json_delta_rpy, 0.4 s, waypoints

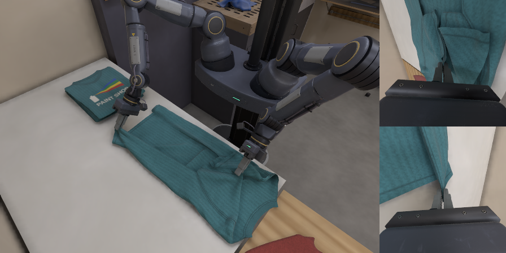R 598 -252 35, 68 0 -73, 73 0 68, 4. L 428 260 45, 69 0 -72, -71 14 -69, 3. Base. Camera 850 405 756, -48 -45 -75, -68 73 0

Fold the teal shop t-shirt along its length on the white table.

{"right": {"position": {"x": -2.1, "y": -0.8, "z": -4.1}, "rotation": {"roll": 0.3, "pitch": -2.0, "yaw": 0.0}, "grip": 0.06}, "left": {"position": {"x": -5.8, "y": -0.1, "z": -9.4}, "rotation": {"roll": -0.1, "pitch": -0.9, "yaw": -0.2}, "grip": 0.00}}
